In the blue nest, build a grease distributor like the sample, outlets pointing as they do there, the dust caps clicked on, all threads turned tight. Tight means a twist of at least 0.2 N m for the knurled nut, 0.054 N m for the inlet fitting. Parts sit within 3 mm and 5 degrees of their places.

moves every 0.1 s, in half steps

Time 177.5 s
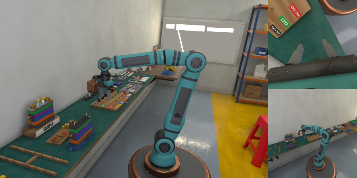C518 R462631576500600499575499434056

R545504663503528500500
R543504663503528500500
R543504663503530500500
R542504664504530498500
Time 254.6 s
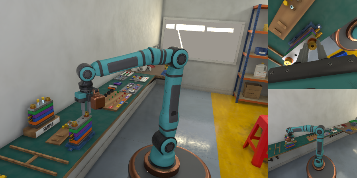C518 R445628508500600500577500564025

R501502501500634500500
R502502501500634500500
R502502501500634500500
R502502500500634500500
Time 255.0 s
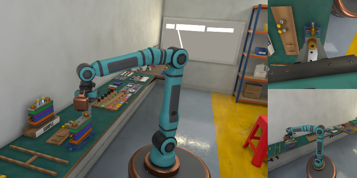C518 R445628508500600500599500489025

R500502500500634500500
R500502500500632500500
R500502500501632502500
R500502500501634502500
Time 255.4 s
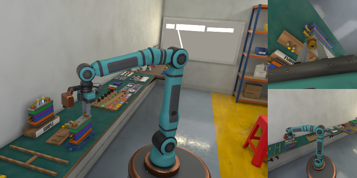C518 R445628508500600500562500421025

R500502500501634501500
R500502500500634500500
R499502502500634500500
R500502502502634500500
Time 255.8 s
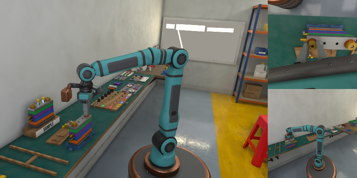C518 R445629508501600499486499401025

R500502502502634502500
R500502502502634501500
R501502502500634500500
R501502502500634500500
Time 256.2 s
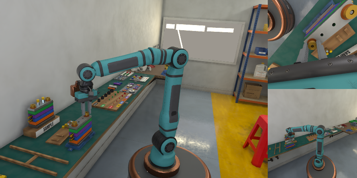C518 R445629508500600499419500441025

R500502503500634500500
R501502503501634498500
R501502503501632498500
R502502502500632500500
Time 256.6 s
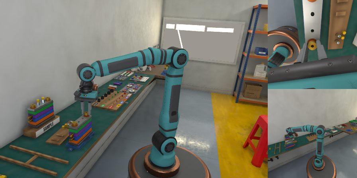C518 R445629508500600499401500517025

R500502502500634500500
R501502502500634500500
R501502502501606497500
R501502502502562499500
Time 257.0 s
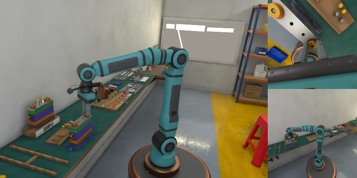C518 R445629508500600500438500578025

hold
R502500501500506500500
hold
R502500501500502500510
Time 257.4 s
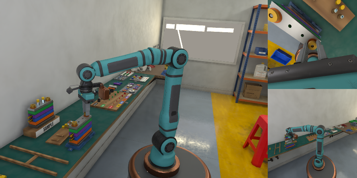C518 R445629508500600500442500581025

R502502501500500500508
hold
R502498501
hold
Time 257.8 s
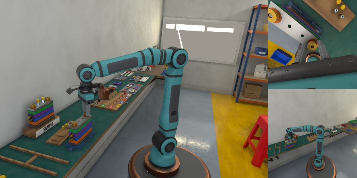C518 R445629508500600500442500581033

R502496501499472502500
R502496501499428502500
R502494501500388500500
R501494501500370500500
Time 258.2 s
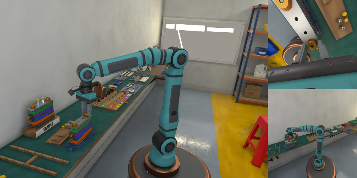C518 R445629508500600500413500549033

R501496502500366500500
R503498501500366500500
R502498502500366502500
R502498500500366502500
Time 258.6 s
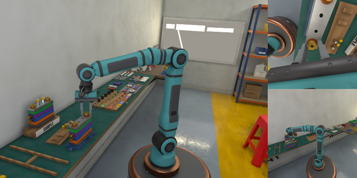C518 R445629508500600500405500470033

R502498502500366502500
R502498501500366500500
R502498501500366500500
R501498501500366500500
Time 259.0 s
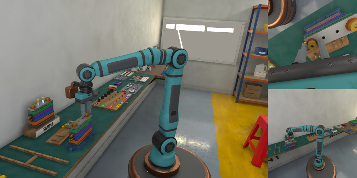C518 R445629508500600500448500415033

R501498502498366501500
R503498501498366501500
R502496502500366500500
R502496502500364500500
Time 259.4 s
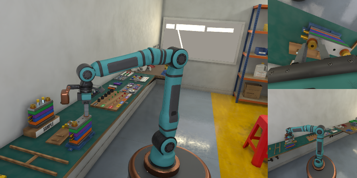C518 R445629508500600500526500403033

R502496501500364500500
R502498501498366499500
R502498501500366500500
R501498502498366501500
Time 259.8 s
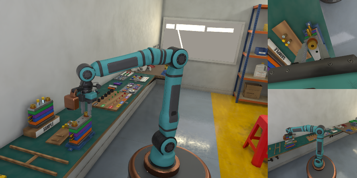C518 R445629508500600500593500463033

R501498502498366501500
R502498501500366500500
R502498502500366500500
R502498500500366500500
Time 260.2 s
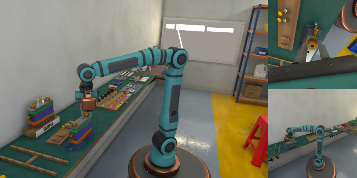C518 R445629508499600500591501542033

R502498501500366500500
R502498501500366500500
R501498501501366499500
R501496502502366499500
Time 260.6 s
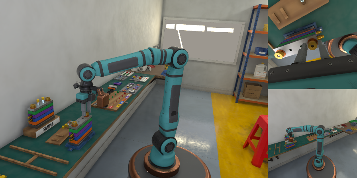C518 R445629508500600500532500595033

R501498502500372500500
R502498502500404500500
R502498502500442500468
R502498500500476500500
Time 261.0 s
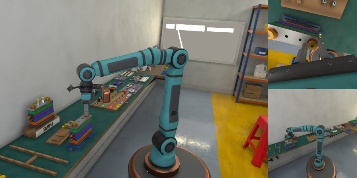C518 R445629508500600500480500598033

hold
hold
R502498500500508500500
R502498500500544500500
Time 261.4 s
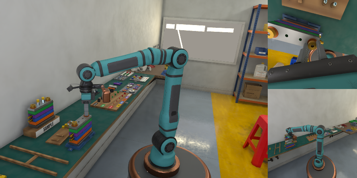C518 R445629508500600500479500598024

R502498500500588500500
R502498500500620500500
R502498500500630500500
R500498500500632500500
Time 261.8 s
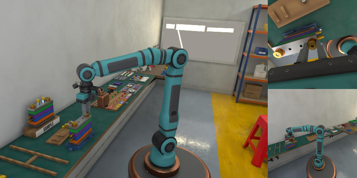C518 R445629508500600500537500593024

R501498502500632500500
R501498502500632500500
R503498500499632501500
R502498501499632502500
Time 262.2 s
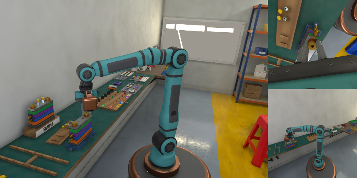C518 R445629508500600500596500528023

R502498501499632502500
R500498500500632500500
R500498500500632500500
R500498500500632502500
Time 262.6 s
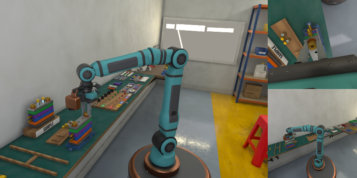C518 R445629508500600500587499451023

R500498500501632502500
R500498500501632502500
R500498500500632500500
R500498500500632500500
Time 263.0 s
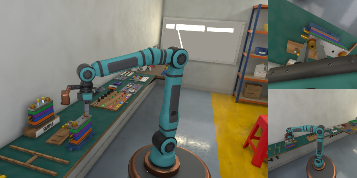C518 R445629508500600499525499403023

R500498500502632501500
R500498500502632500500
R500498500500632500500
R500498500500632500500
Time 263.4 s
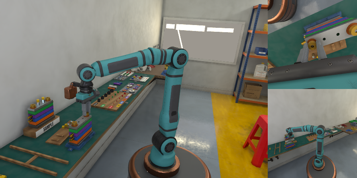C518 R445629508500600500457500410023

R501498502500632500500
R501498502500632500500
R501498501500632500500
R502498501500632500500
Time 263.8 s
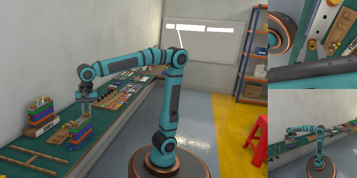C518 R445629508500600500405500468023

R501498503500632500500
R500498502500632500500
R500498502500632500500
R501498502500632500500
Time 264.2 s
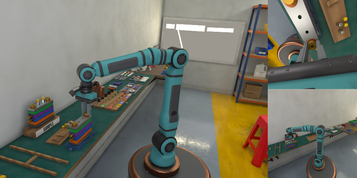C518 R445629508499600500411500546023

R501498502500604500500
R501498502500562500500
hold
hold
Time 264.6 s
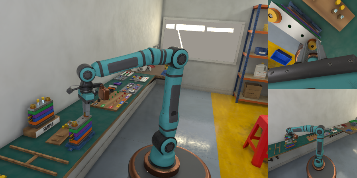C518 R445629508500600500442500581023

hold
R502498501500500500510
R502498501500500500509
hold
